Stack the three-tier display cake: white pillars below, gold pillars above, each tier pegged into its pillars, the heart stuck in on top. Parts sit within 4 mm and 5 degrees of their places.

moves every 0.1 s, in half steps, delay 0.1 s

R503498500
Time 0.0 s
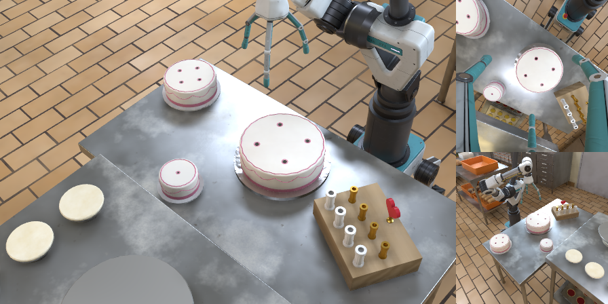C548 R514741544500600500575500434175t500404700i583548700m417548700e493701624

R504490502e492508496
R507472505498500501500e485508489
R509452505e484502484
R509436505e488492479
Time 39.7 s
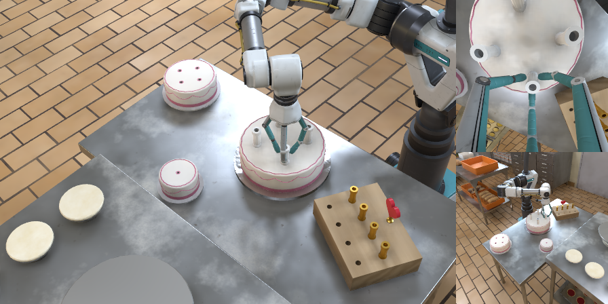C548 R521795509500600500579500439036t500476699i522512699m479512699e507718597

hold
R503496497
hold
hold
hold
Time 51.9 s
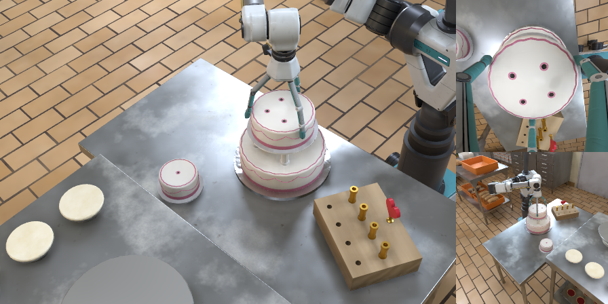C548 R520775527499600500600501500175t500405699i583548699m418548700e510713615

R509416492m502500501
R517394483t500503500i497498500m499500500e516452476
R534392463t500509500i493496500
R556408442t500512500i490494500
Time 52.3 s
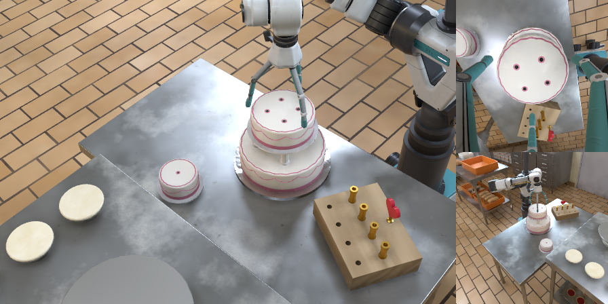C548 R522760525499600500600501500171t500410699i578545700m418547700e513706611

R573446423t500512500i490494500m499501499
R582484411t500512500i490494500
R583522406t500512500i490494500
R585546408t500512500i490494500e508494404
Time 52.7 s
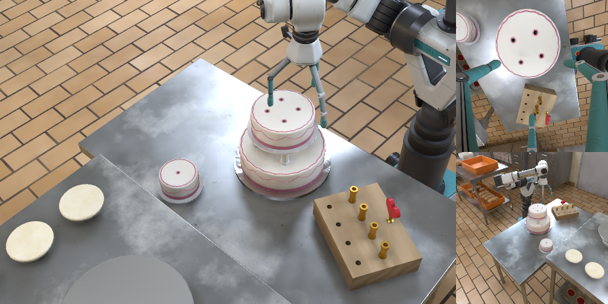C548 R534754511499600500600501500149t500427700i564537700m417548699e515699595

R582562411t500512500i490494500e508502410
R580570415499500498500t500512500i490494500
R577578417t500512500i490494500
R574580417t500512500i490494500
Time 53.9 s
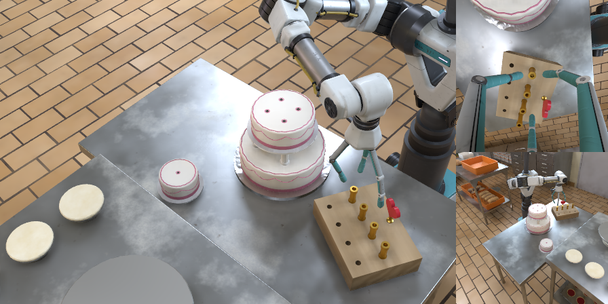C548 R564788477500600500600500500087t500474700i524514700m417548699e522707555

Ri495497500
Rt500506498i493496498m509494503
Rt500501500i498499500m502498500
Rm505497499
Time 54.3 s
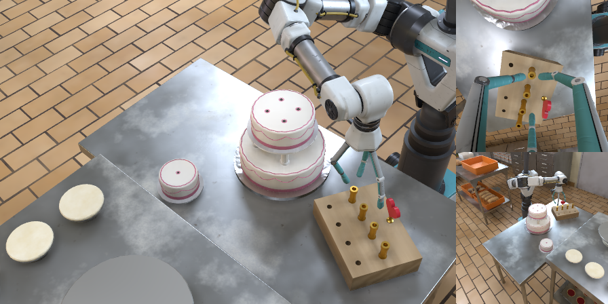C548 R564788477500600500600500500074t500479699i517510699m422545701e522707555

R503502500m507496499
R503514500m510495499
R503524500m510494500
R503530500m510494500
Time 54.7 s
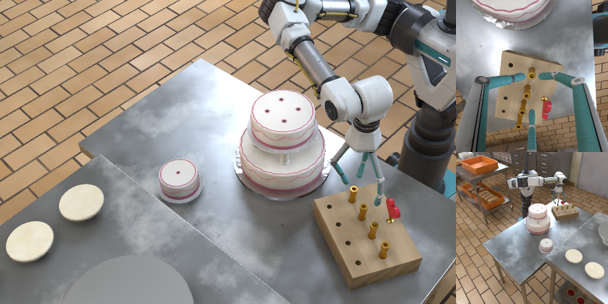C548 R564791477500600500600500500069t500478700i519511700m432539699e522708555

R503532500m511494500e496514495
R503534500m510494500e496514495
R503534500m510494500e496514495
R504534499m511494500
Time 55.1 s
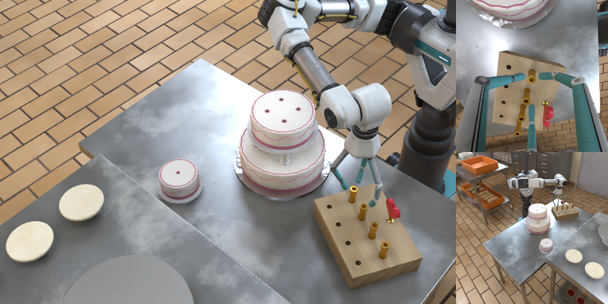C548 R564796477500600500600500500059t500478700i519511700m446531699e521710554

R503532500t500505500i496498500m505498500
R503526500i495497500m505498500
R503520500t500505500m504497500
Rt500505500i495497500m504497500
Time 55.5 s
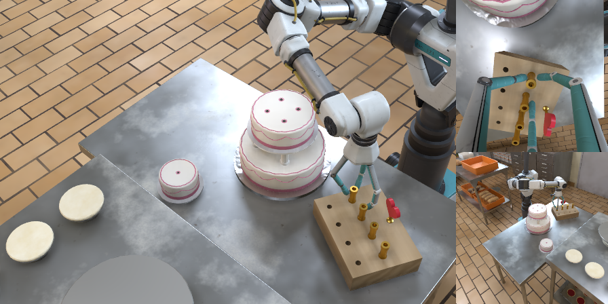C548 R564802477500600500600500500046t500483700i515509700m454527699e521712553

Rt500505500i496497500m504497500
Rt500505500i495497500m504498500
Rt500505500i495497500m504498500
Rt500500499i500500499m504498500
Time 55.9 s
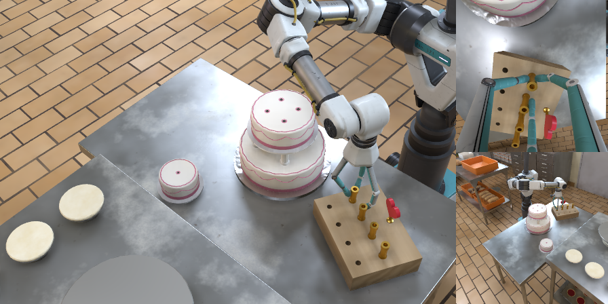C548 R564802477500600500600500500035t500488700i511506700m459524699e521713553

Rm504497500
Rt500499500m504497500
Rt500499500m504497500
R503496500i501500500m504498500
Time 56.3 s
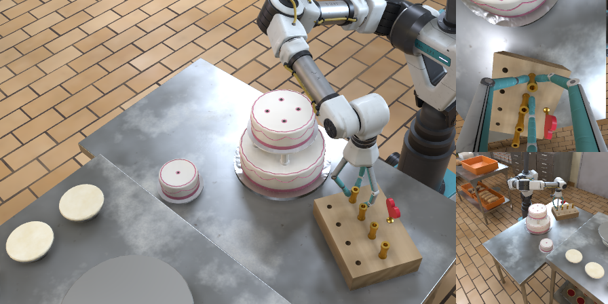C548 R564802477500600500600500500033t500487699i512507699m464521699e521713553

Rm504498500
R503494500m504498500
Rt500499500m504498500
R502492499m504498500
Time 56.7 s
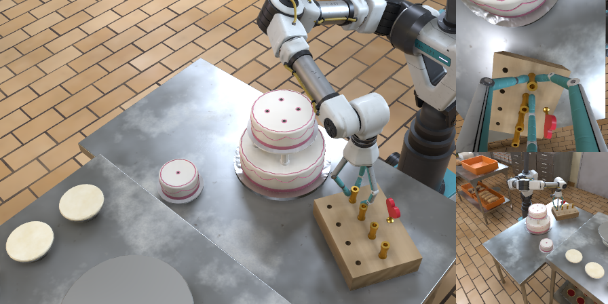C548 R564802477500600500600500500030t500486699i512507699m468518700e521713553

R502476499m504498500
R503454500m504497500
R503424500t500499500m504497500
R501402504m505498500
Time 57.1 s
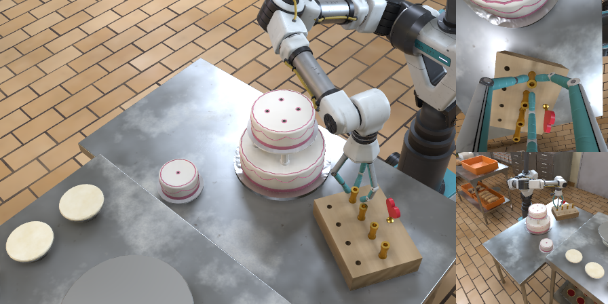C548 R564795477500600500600500500027t500485699i513507699m473515700e521710554

R492386515i500501500m505498500
R482378531m505498500
R469380547m504497500
R459384560m504497500
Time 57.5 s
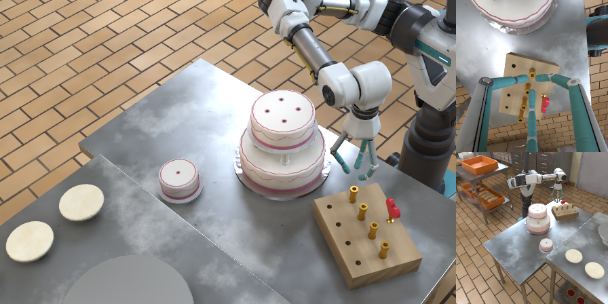C548 R561776482500600499600500500023t500484699i513508699m480512700e522702562

R453392568m504497500
R448400575m504498500e488470588
R443408582m504498500
R440416587m504498500
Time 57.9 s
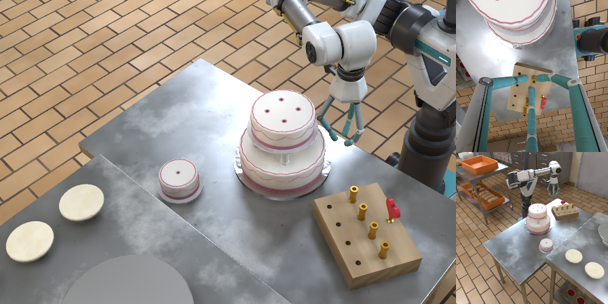C548 R552758494500600499600500500019t500484699i513508699m485509700e520696577

R435426594m504498500
R432440599m504498500
R429458602m504497500
R427476606m504497500e484526608
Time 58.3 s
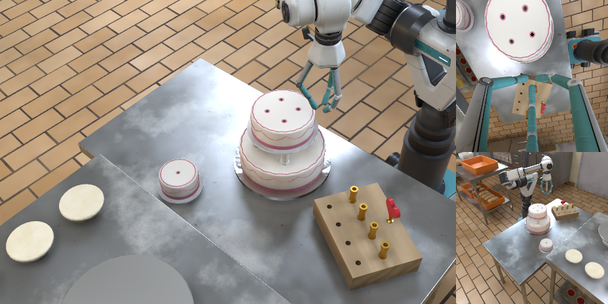C548 R540747511500600499600500500015t500484699i513508699m490506700e517696595

R425494607m504497500e486532608
R425510607m505498500e488542610
R434516595m505498500e492542596
R443518582t500501500i498499500m502499499e495540585
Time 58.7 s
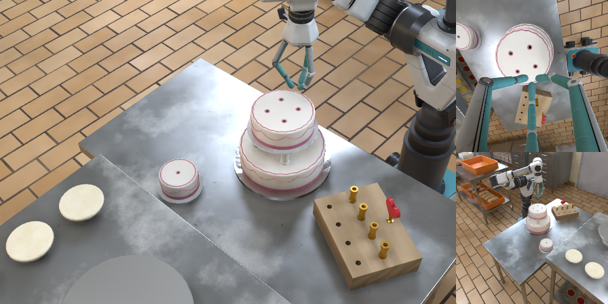C548 R527748529500600499600500500011t500484699i513508699m496503700e515702613

R458514559t500508498i491494497m508495496
R474508540t500501500i499499500m501499500
R488504520t500503501i498498501
R496500508t500502501i498499501
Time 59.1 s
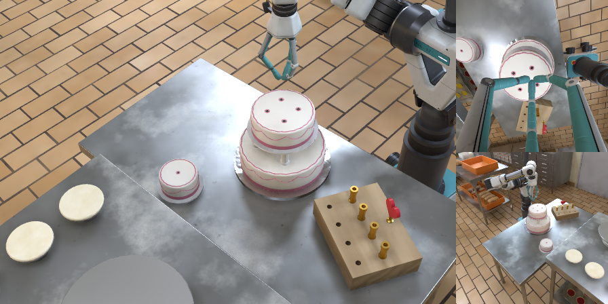C548 R520750537500600499600500500004t500488699i510505699m498501699e515706621

Rt500504500i496498500
Rt500505500i496498500m501500500
Rt500505500i495498500m501500500
Rt500505500i495497500
R509502492t500503498i496497498m504497498
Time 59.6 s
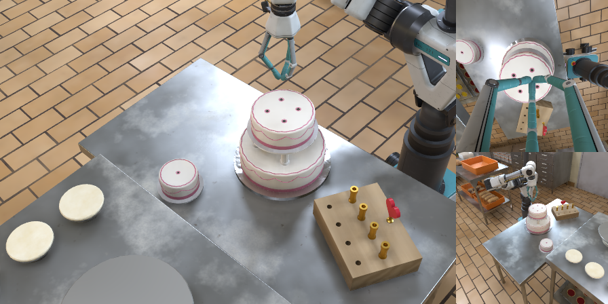C548 R520750538500600500600500500000t500493700i506504701m496503700e515706622

R519508476t500506498i493496497m507495497
R537520453
R554532428
R569542411
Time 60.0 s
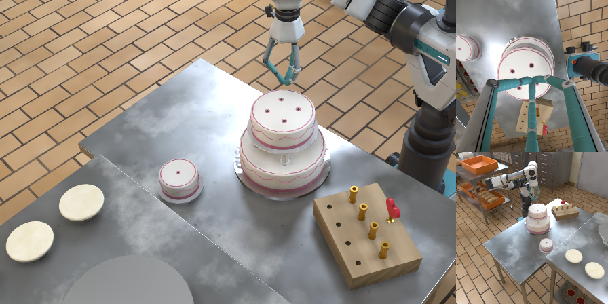C548 R525753531500600500600500500000t500494700i506503700m496502700e514705616

R575548400e494486409
R577550399
R577548399
R577548399t500505498m507496497
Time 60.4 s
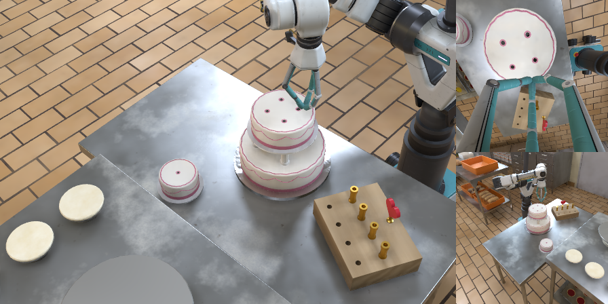C548 R537762514499600500600501500000t500494700i506503700m496502700e513702598

R576550397499500498500
R578550397t500503498i495497497m505497497
R578550397t500495499i502501498m497502499e520504390
R577552399t500487500i511506499m487507500
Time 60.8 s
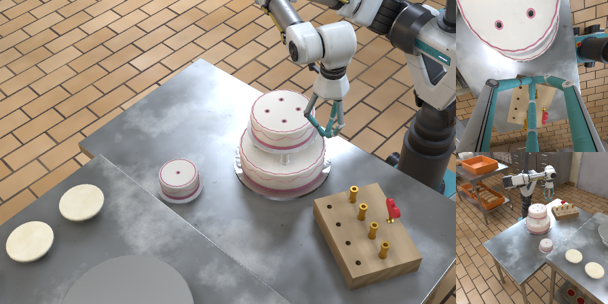C548 R550771497500600501600500500000t500492699i506503699m496503699e516702578

R574554401t500485501i513508501m484509501
R567560412
R556562427t500496500i505503500m495503500
R540558448i501501500
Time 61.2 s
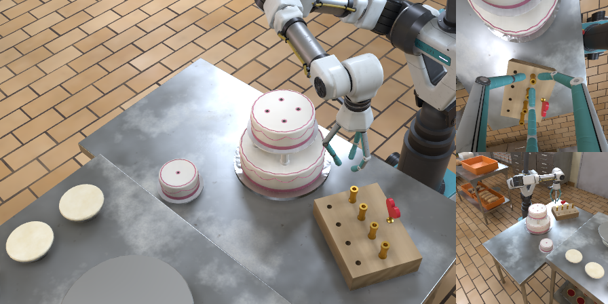C548 R561781481500600501600500500032t500478700i519511700m480512700e521705560

R524546472
R512532487
hold
hold
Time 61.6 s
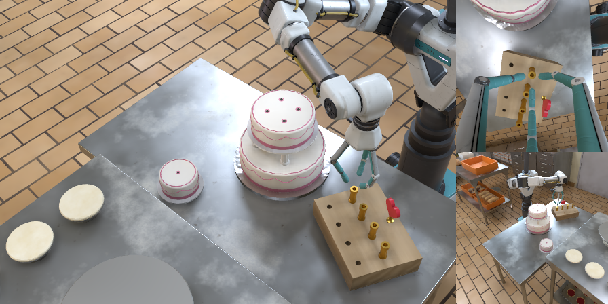C548 R564788477500600500600500500032t500477700i519511700m480512700e522708555

R503500500
hold
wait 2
R503516500
R504536499
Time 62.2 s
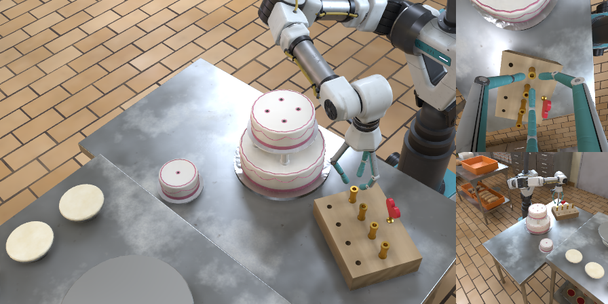C548 R564788477500600500600500500032t500477700i519511700m480512700e522708555

R504558499
R503564500t500503500i497498500m503498500
R503556500t500505500i495497500m505497500
R504542502t500505500i495497500
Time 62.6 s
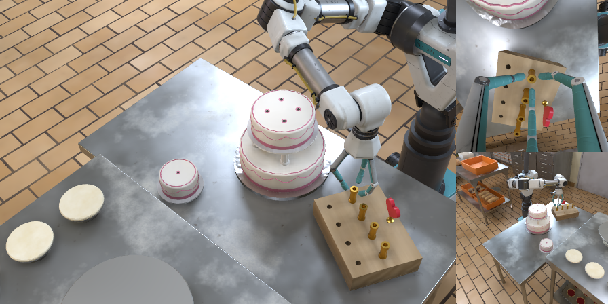C548 R564798477500600500600500500028t500479700i518510700m482511700e520713554

Rt500505500i495497500m505497500
R503508500t500505500i495497500m505497500
Rt500505500i495497500m505497500
Rt500505500i495497500m505497500
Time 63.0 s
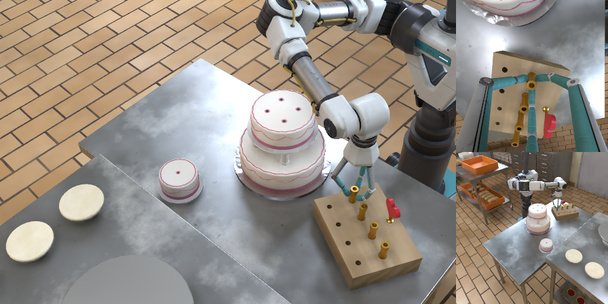C548 R565802477500600500600500500014t500486700i511507700m488507700e520714553

Rt500502499i496498499m503498499
Rt500507497i490494496m509494496
Rt500512495i484491492m516491493
R503500500t500514495i482490492m518490492
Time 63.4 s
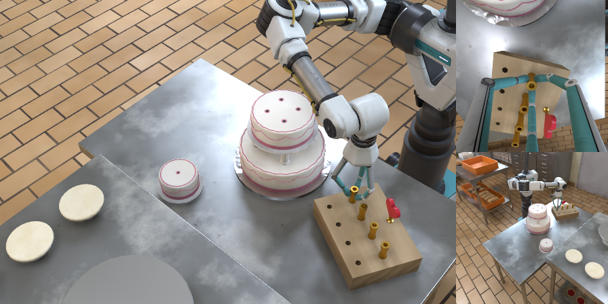C548 R565802477500600500600500500011t500487699i510506700m489506700e520715553

R503500500i483490492
hold
hold
R502478499
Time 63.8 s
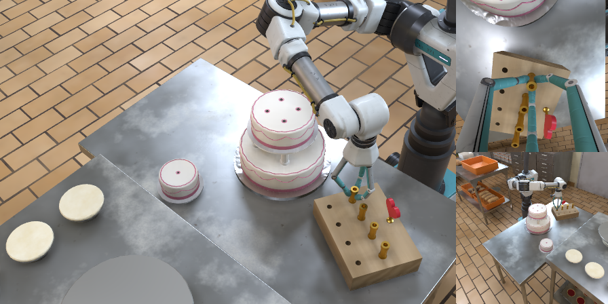C548 R565802477500600500600500500010t500488699i509506699m490506699e520715553

R503452500
R503420500e510460512
R501398504
R490384516
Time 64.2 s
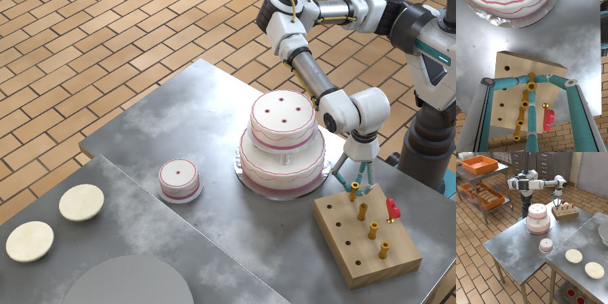C548 R564794477500600500600500500010t500488699i509506699m490506699e521709555

R480378530
R467378548
R459384560
R453392571
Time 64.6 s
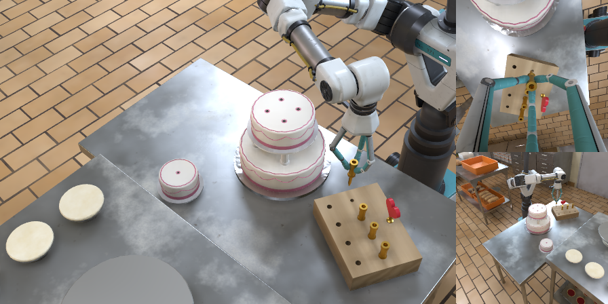C548 R560773483500600499600500500010t500488699i509506699m490506699e521701565

R448400575
R443406582
R440414587
R435426594
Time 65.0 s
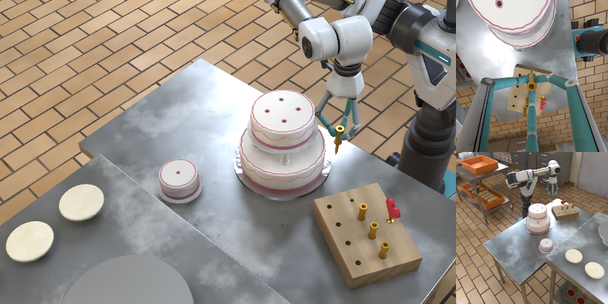C548 R550757496500600499600500500010t500488699i509506699m490506699e518697581

R432438599e487502600
R427458603e488508607
R424476606
R425496607
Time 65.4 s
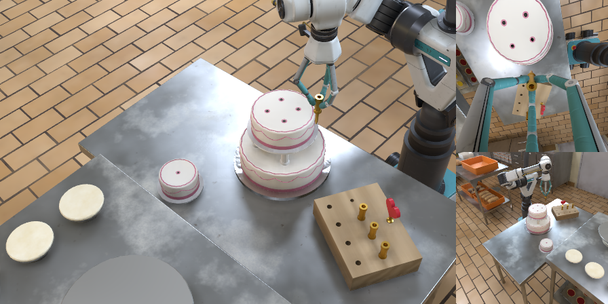C548 R538747513500600499600500500010t500488699i509506699m490506699e516698599

R427510606
R434518595i484489493m517489492
R445518580
R461512559
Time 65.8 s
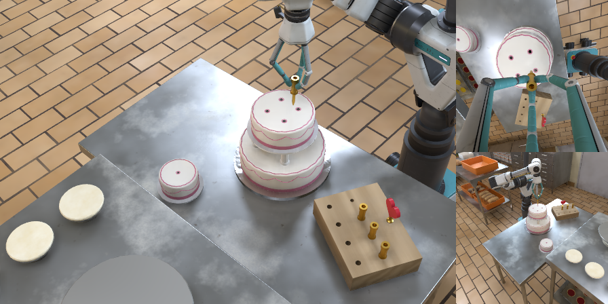C548 R525749531501600499600499500010t500488699i509505699m490506699e514705616

R475508539
hold
R498500507
hold
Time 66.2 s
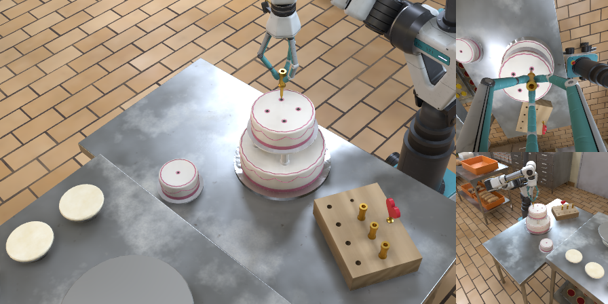C548 R520750537500600500600500500010t500488699i509505699m490506699e514708621

R503498500501500502500
hold
hold
R504510502
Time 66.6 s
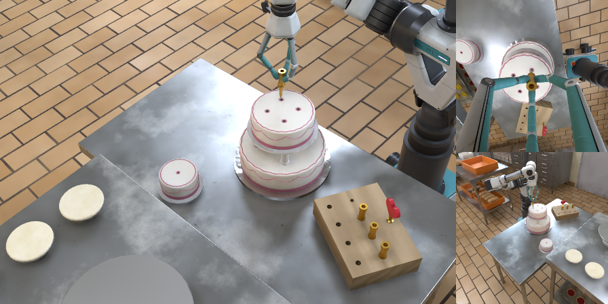C548 R520750538500600500600500500010t500488699i509505699m490506699e514707621

R505522503
R504538502
R503546500e496520514
R503550500e496522517
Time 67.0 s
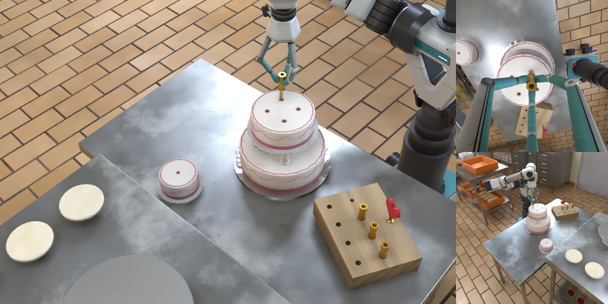C548 R520756538500600500600500500010t500488699i509505699m490506699e513710622

R503546500e496520514
R503538500
R502526499t500510497i488492495m513492495
Rt500503499i496497498m504497498
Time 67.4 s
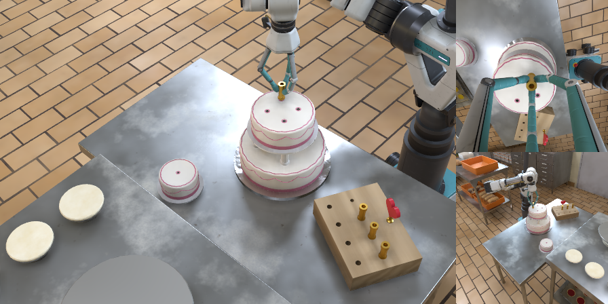C548 R520764538500600500600500500010t500487699i509505699m490506699e513712624

Rt500499500i501500500m499500500
Rt500499500i501501500m499501500
Rt500499500i501501500m499501500
Rt500498500i502501500m498501500
